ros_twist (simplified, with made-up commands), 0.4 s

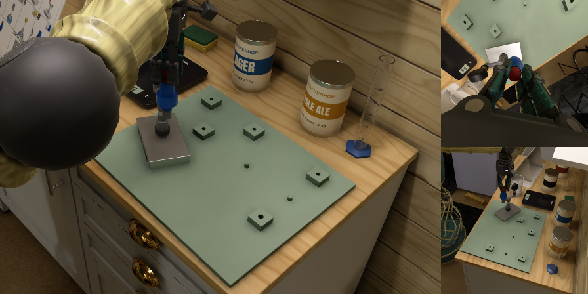R 739 -321 243, 0 1 -100, -88 -48 0, 23. Camera 123 -903 827, 60 43 -68, 63 -77 6

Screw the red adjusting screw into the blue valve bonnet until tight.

twist: {linear: {x: -0.002, y: 0.002, z: 0.000}, angular: {x: -0.01, y: 0.00, z: -2.09}}
gripper: {position: 0.019}
